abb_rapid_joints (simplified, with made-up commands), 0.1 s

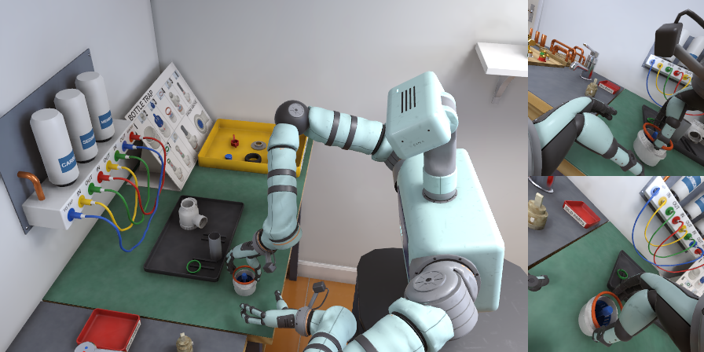R joints 116 31 -106 109 -144 91 -80, 489 -8 58, 0 0 -100, 96 -28 0, 57, tips 13 3 104, 18 73 105, 3 72 105. L joints 71 53 -104 136 116 105 -25, 437 69 51, 54 -78 -31, -82 -57 0, 80, tips 13 7 104, 18 -86 105, 3 -86 105. Torso joints 182. Base. Camera 343 818 991, 9 -80 -60, -99 -11 0
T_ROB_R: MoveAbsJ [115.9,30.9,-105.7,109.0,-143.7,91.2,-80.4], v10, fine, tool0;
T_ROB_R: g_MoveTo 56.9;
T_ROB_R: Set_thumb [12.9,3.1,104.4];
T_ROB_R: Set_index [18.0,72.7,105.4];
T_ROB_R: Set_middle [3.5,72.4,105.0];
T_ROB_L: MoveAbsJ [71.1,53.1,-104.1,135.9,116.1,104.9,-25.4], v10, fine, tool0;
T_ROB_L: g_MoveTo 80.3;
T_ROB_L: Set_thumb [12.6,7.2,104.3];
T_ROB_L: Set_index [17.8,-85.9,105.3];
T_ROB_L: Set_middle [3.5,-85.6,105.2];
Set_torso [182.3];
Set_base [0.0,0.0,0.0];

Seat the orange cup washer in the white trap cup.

T_ROB_R: MoveAbsJ [115.5,30.6,-105.9,108.7,-144.0,91.1,-80.2], v20, fine, tool0;
T_ROB_R: g_MoveTo 42.3;
T_ROB_R: Set_thumb [13.0,8.6,104.6];
T_ROB_R: Set_index [17.8,69.3,105.5];
T_ROB_R: Set_middle [3.5,70.3,104.8];
T_ROB_L: g_MoveTo 80.1;
T_ROB_L: Set_thumb [12.8,7.2,104.6];
T_ROB_L: Set_index [17.8,-85.9,105.5];
T_ROB_L: Set_middle [3.4,-84.9,105.2];
Set_base [-0.1,0.0,0.0];
